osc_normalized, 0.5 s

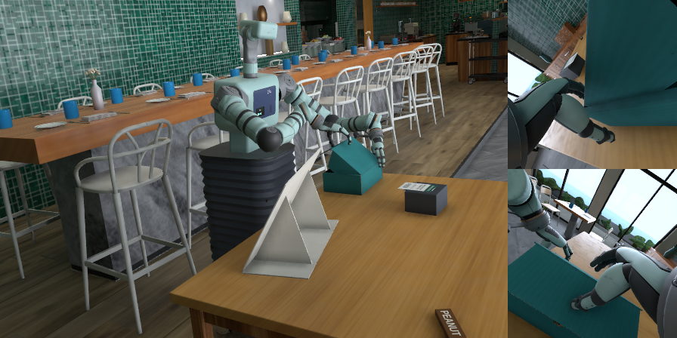R 448 6 177, 21 31 -93, 98 -1 22, 66, tips 13 0 105, 18 78 105, 4 78 105. L 562 121 63, 8 -12 -99, -56 82 -14, 70, tips 13 2 104, 17 -81 105, 4 -81 105. Base. Camera 1262 -1847 642, -54 80 -26, 84 54 -10

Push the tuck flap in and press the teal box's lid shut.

[0.125, 0.002, -0.174, -0.004, -0.067, 0.003, -0.34, 0.000, 0.000, 0.000, 0.000, 0.000, 0.000, 0.000, 0.000, 0.000, 0.001, 0.000, 0.000, 0.004, 0.003, 0.009, -0.73, 0.000, 0.000, 0.000, 0.001, 0.008, 0.006, 0.000, 0.000, 0.000, 0.000, 0.000, 0.000]
